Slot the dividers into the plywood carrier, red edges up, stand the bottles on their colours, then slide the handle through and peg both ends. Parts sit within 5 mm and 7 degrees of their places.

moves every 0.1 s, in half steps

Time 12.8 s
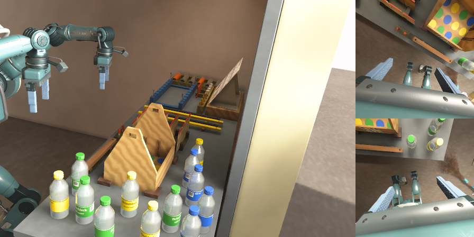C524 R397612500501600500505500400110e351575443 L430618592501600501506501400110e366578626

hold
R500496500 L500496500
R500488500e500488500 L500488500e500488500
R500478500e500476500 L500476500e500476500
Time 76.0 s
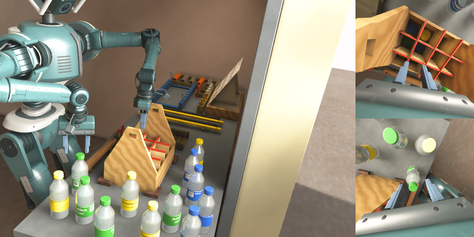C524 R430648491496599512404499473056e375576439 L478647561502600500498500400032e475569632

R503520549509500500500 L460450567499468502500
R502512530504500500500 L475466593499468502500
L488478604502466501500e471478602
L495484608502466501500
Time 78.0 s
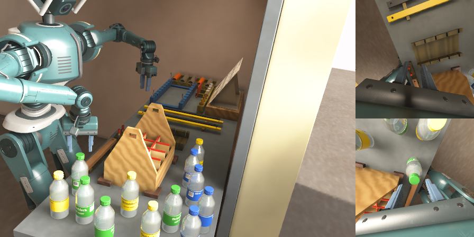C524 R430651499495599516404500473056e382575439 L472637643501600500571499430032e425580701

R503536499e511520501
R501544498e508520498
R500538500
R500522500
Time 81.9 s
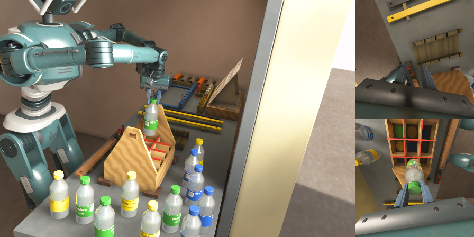C524 R489627569500599517400500499029e445563499 L472637643501600500571499430032e425580701

hold
hold
hold
R504508502498500499500
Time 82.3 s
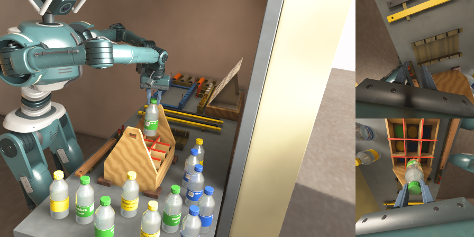C524 R489627569500599517400500499029e445563499 L472637643501600500571499430032e425580701

R505520503497500496500
R503534504
R501542503
R500558500
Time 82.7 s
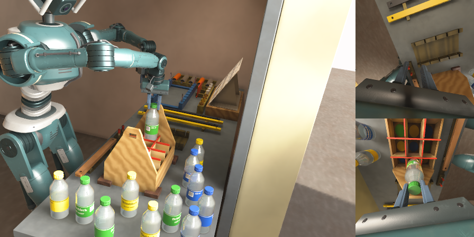C524 R490634570502599516400502499029e446566501 L472637643501600500571499430032e425580701

R500572500
R500576500
R498574499
R498562499
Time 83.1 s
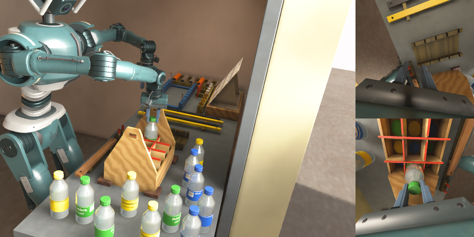C524 R490650569502599516400502499029e448575502 L472637643501600500571499430032e425580701

R500546500
R500530500
R498520499e502506505
R500510500e502502505
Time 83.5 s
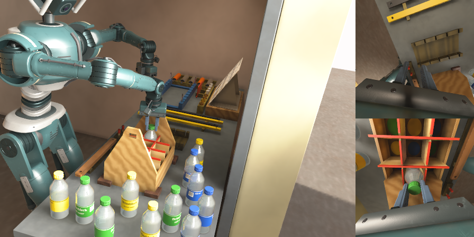C524 R489658569502599516400502499029e448579503 L472637643501600500571499430032e425580701

Re501502503
hold
hold
R500506500500500500527
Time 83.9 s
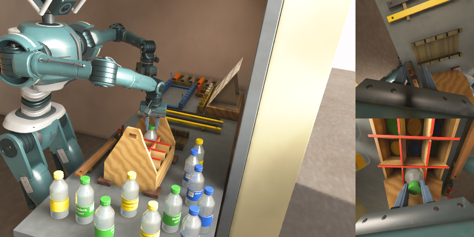C524 R489658569502599516400502499029e448579503 L472637643501600500571499430032e425580701

hold
hold
hold
hold
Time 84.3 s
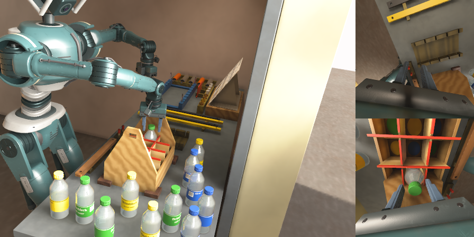C524 R490659570502599516400502499055e448579503 L472637643501600500571499430032e425580701

hold
R501492498
R501476498
R499454497
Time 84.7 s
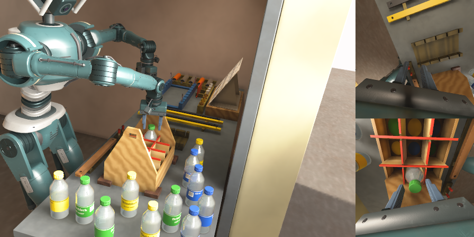C524 R490655569502599516400502499056e448578503 L472637643501600500571499430032e425580701

R497430496
R494414486
R487408468
R480416449
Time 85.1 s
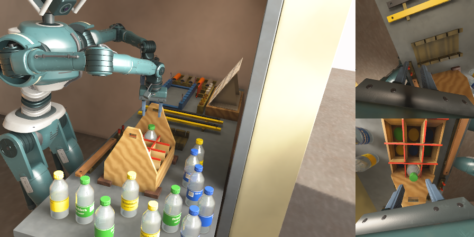C524 R488637565502599516400502499056e446568497 L472637643501600500571499430032e425580701

R473428431e466448432
R468446420
R463460412
R459474406497500501500
